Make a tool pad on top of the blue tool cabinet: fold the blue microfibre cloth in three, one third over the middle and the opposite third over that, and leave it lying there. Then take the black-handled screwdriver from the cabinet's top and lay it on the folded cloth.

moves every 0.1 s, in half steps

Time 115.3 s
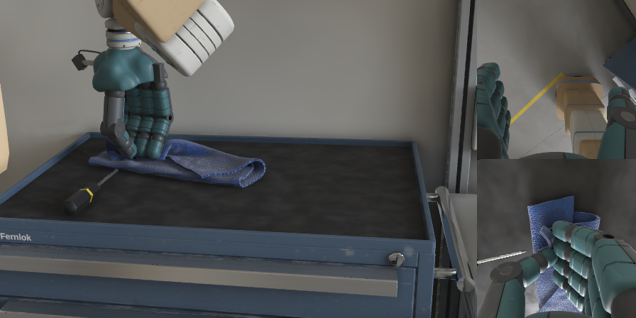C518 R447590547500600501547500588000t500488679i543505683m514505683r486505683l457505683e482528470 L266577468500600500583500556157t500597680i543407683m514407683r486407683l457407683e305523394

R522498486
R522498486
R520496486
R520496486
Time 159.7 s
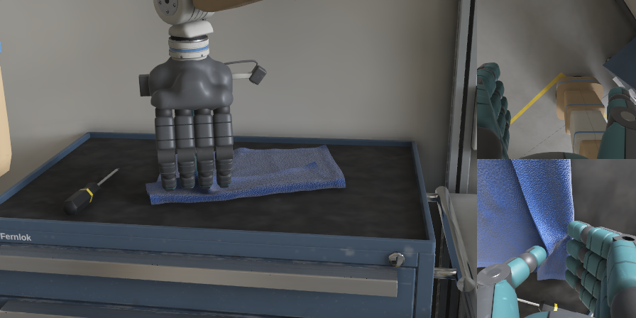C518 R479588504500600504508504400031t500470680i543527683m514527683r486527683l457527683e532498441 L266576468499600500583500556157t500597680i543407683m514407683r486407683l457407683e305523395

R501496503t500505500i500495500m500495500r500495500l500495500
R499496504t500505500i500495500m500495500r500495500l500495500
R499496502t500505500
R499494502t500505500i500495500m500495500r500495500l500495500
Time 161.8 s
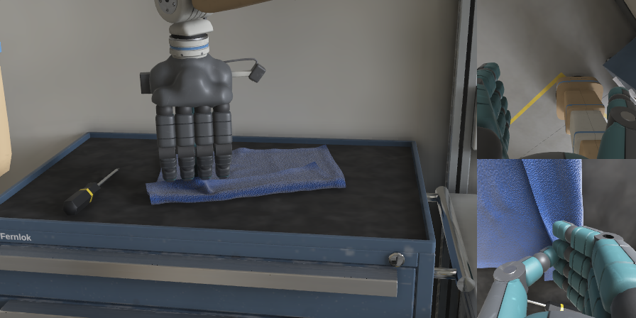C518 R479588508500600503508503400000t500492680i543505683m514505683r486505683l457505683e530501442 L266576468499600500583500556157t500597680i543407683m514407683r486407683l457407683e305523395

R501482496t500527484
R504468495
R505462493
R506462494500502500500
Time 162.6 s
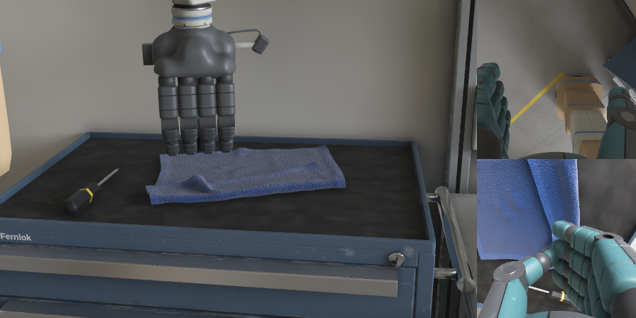C518 R481576509500600503507503400000t500491680i543505683m514505683r486505683l457505683e532480447 L266576468499600500583500556157t500597680i543407683m514407683r486407683l457407683e305523395

R510474514i500502500m500502500r500502500
R511484517502500501500t500509496i500496498m500496498r500496498l500496498
R510496520504500501500t500511495
R507504522504500499500t500507498i500497499m500497499r500497499l500497499
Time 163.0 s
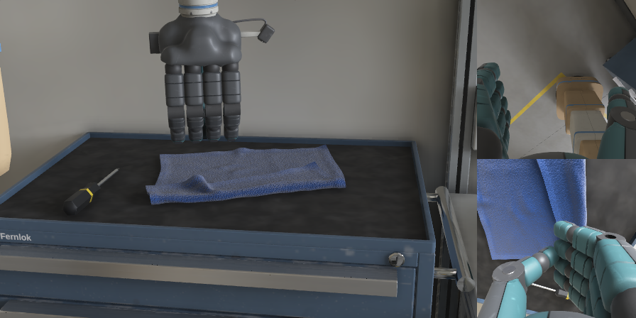C518 R483573513500600504507504400000t500491680i543507683m514507683r486507683l457507683e531478448 L266576468499600500583500556157t500597680i543407683m514407683r486407683l457407683e305523395

R507506522504500499500t500501500i500499500m500501500r500501500l500499500
R505506516t500499500i500499500l500499500
R504502508i500499500l500499500
Ri500499500l500499500
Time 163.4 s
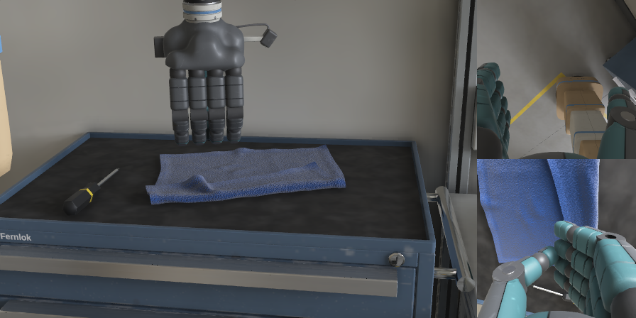C518 R484576518499600506507506400000t500490680i543507683m514507683r486507683l457507683e530486448 L266576468499600500583500556157t500597680i543407683m514407683r486407683l457407683e305523395

R501494496503500499500
hold
Rt500501500
hold
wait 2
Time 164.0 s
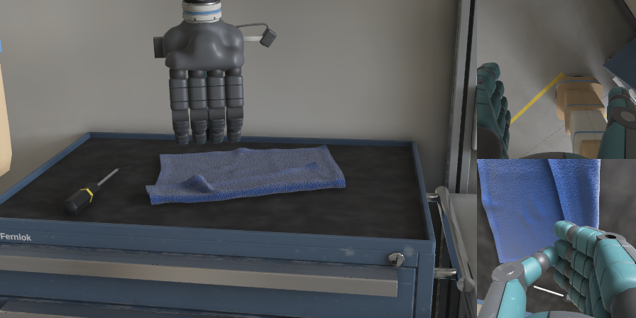C518 R484576518500600507508507401000t500489680i543507683m514507683r486507683l457507683e531486448 L266576468499600500583500556157t500597680i543407683m514407683r486407683l457407683e305523395

hold
hold
hold
hold
hold
hold
hold
hold
hold
Rt500502500m500499500r500499500
hold
hold
Rt500501500
Rl500500499
Ri500500499m500500499r500500499
hold
hold
Rt500501499i500499500m500499500r500499500l500499500
hold
Rt500501499
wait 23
R501498492500518500500
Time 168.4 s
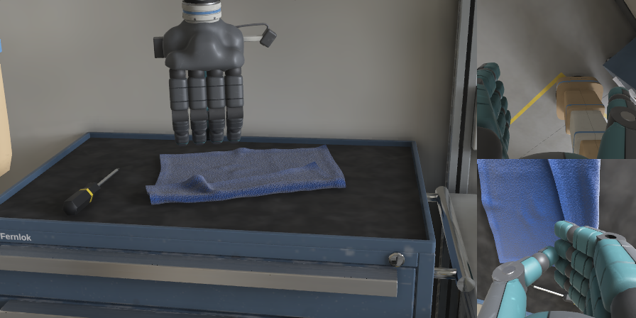C518 R484576518500600507506507400000t500490680i543508684m514508684r486508684l457508684e531486448 L266576468499600500583500556157t500597680i543407683m514407683r486407683l457407683e305523395

R498500489500536500500t500496500i500505500m500505500r500505500l500505500
R494502485499546502500t500487500i500513500m500513500r500513500l500513500
R495502484499554502500t500481501i500515500m500511500r500511500l500515500
R493504483497564501500i500514500m500514500r500514500l500514500
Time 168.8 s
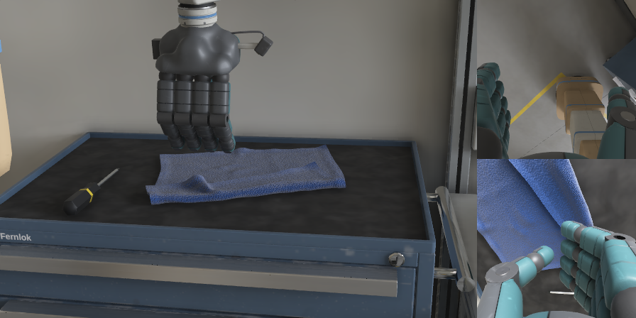C518 R483577516501600505468505405014t500479680i543519684m514519684r486519684l457519684e530489448 L266576468499600500583500556157t500597680i543407683m514407683r486407683l457407683e305523395

R493504483497570501500i500509500m500509500r500509500l500509500
R493504483499572502500t500494500
R494504481499570504500
R494506481499570504500
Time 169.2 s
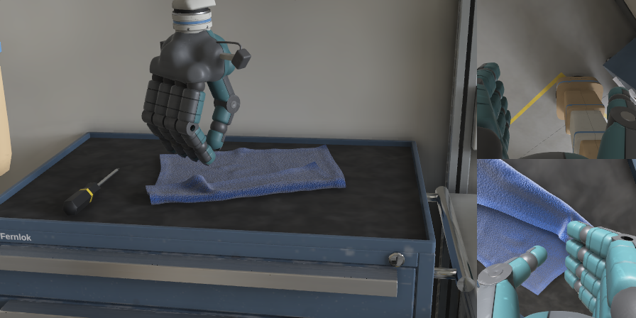C518 R481579513502600503428503431028t500472681i543526684m514526684r486526684l457526684e530493447 L266577468499600500583500556157t500597680i543407683m514407683r486407683l457407683e305523395

R494506481499570504500
R495504484499564504500
R496502486499556502500
R496500488499546502500
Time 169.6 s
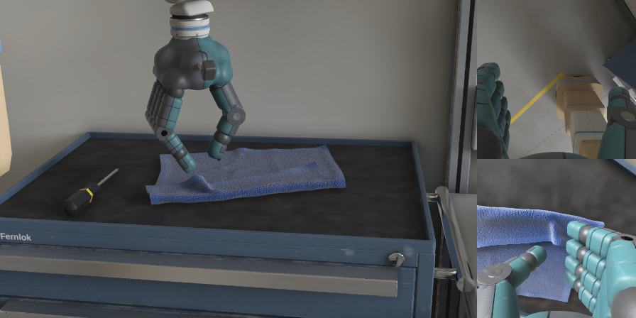C518 R480581510501600501403501477029t500471681i543526684m514526684r486526684l457526684e530495446 L266576468499600500583500556157t500597680i543407683m514407683r486407683l457407683e305523395

R495500490501536503500
R499498491501520503500
hold
hold
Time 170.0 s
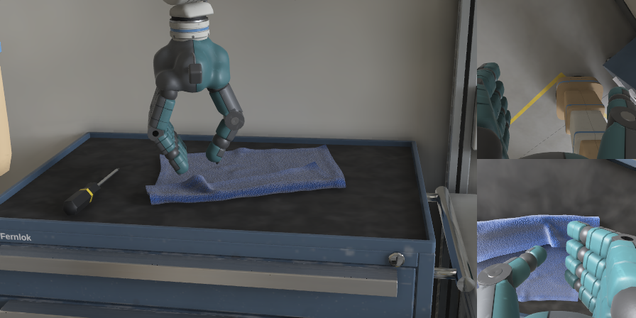C518 R479582509500600501401500490029t500471681i543526684m514526684r486526684l457526684e530495445 L266576468499600500583500556157t500597680i543407683m514407683r486407683l457407683e305523395

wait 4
R501494496
hold
hold
R501496496
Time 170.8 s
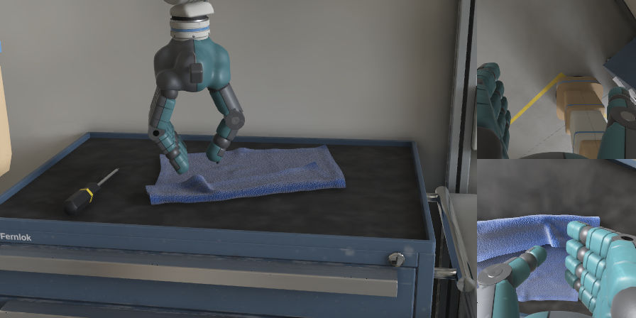C518 R479582509500600501401500490029t500471681i543526684m514526684r486526684l457526684e530494445 L266576468499600500583500556157t500597680i543407683m514407683r486407683l457407683e305523395

R501498496498498499500
R502508494496494501500
R503518492493488502500
R503524492490484503500
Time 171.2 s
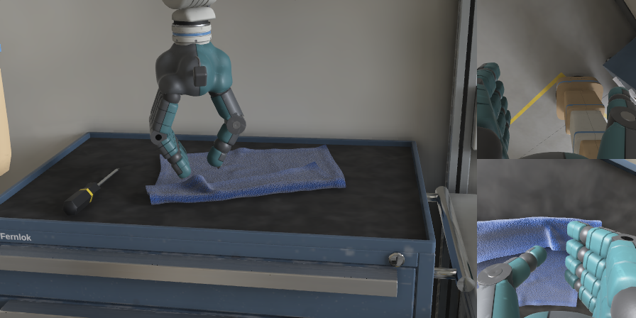C518 R480583509500600498401499486029t500471681i543526684m514526684r486526684l457526684e529499445 L266576468499600500583500556157t500597680i543407683m514407683r486407683l457407683e305523395

R503526491491484501500
R501522492494488500500
R500516494
R501514496500498500500
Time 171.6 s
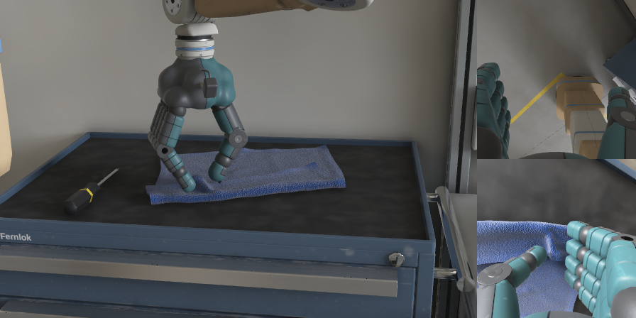C518 R480590508499600492403497476029t500471681i543526684m514526684r486526684l457526684e526507444 L266576468499600500583500556157t500597680i543407683m514407683r486407683l457407683e305523395

R501512496
R501506496
hold
hold
Rt500503500i500497500m500497500r500497500l500497500
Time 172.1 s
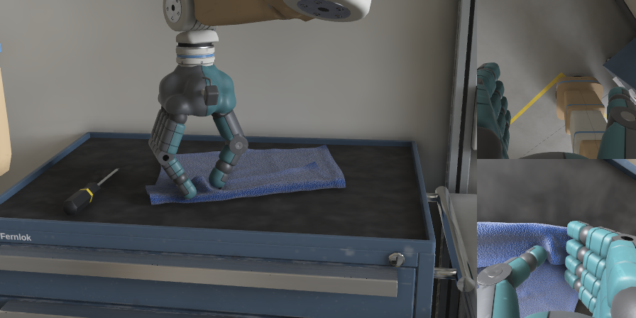C518 R480592508499600492403497476029t500471681i543526684m514526684r486526684l457526684e525510444 L266576468499600500583500556157t500597680i543407683m514407683r486407683l457407683e305523395

Rt500506500i500495500m500495500r500495500l500495500
Ri500495500m500495500r500495500l500495500
Rt500506500i500495500m500495500r500495500l500495500
Rt500506500i500495500m500495500r500495500l500495500
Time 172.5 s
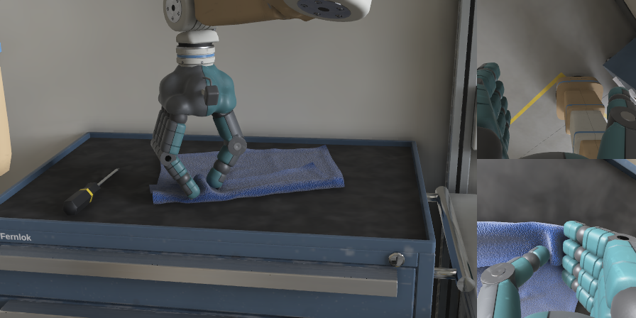C518 R480592508499600492403497476018t500476681i543520684m514520684r486520684l457520684e525510444 L266576468499600500583500556157t500597680i543407683m514407683r486407683l457407683e305523395

Rt500506500i500495500m500495500r500495500l500495500
Rt500506500i500495500m500495500r500495500l500495500
Rt500506500i500495500m500495500r500495500l500495500
Rt500506500i500495500m500495500r500495500l500495500
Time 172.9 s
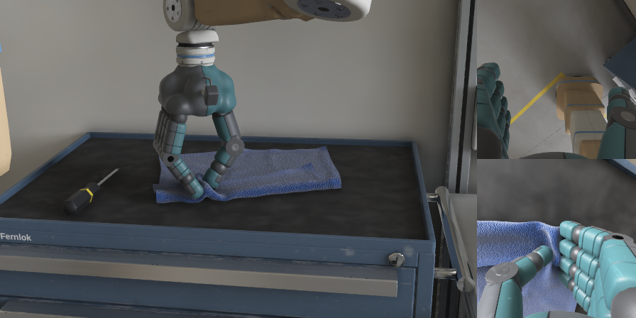C518 R480592508499600492403497476007t500482681i543515684m514515684r486515684l457515684e525510444 L266576468499600500583500556157t500597680i543407683m514407683r486407683l457407683e305523395

Rt500506500i500495500m500495500r500495500l500495500
Rt500506500i500494500m500494500r500494500l500494500
Rt500502500i500494500m500494500r500494500l500494500
Rt500501499i500494500m500494500r500494500l500494500
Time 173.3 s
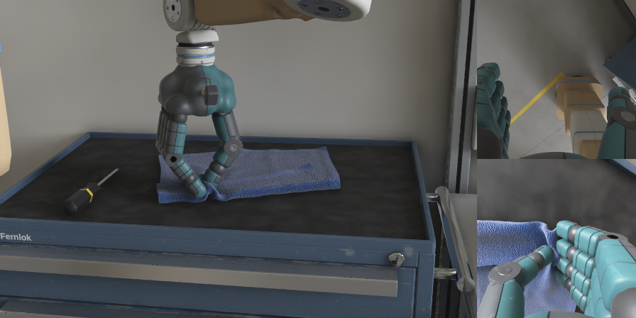C518 R480592508499600492403497476002t500482682i543510685m514510685r486510685l457510685e525510444 L266576468499600500583500556157t500597680i543407683m514407683r486407683l457407683e305523395

Ri500493499m500493499r500499499l500493499
Rt500510496i500496498m500496498r500496498l500496498
Rt500522491i500492496m500492496r500492496l500492496
Rt500532484i500488494m500488494r500488494l500488494
Rt500533483i500487494m500487494r500487494l500487494
hold
Rt500532483
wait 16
